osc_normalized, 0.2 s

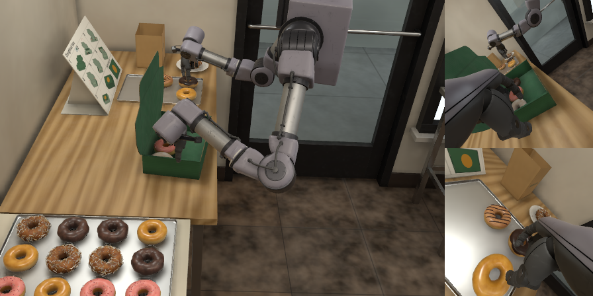R 515 -390 935, -6 12 -99, 42 -90 -14, 31, tips 15 15 124, 23 78 125, 5 44 74, -11 40 66, -27 38 59. L 361 260 1004, 3 -17 -98, -16 97 -17, 30, tips 15 -16 124, 23 -77 126, 5 -44 74, -11 -40 66, -27 -37 60. Base. Camera 8 1510 1922, 14 -81 -57, -98 -21 5

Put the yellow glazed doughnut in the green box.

[0.029, 0.014, -0.217, 0.000, 0.000, 0.000, 0.44, 0.000, 0.018, 0.000, 0.002, -0.023, 0.000, 0.000, 0.000, 0.000, 0.000, 0.000, 0.000, 0.000, 0.000, 0.000, 0.000, 0.000, 0.000, 0.000, 0.000, 0.000, 0.39, 0.000, 0.000, 0.000, 0.000, 0.000, 0.000, 0.000, 0.000, 0.000, 0.000, 0.000, 0.000, 0.000, 0.000, 0.000, 0.000, 0.000, 0.000]
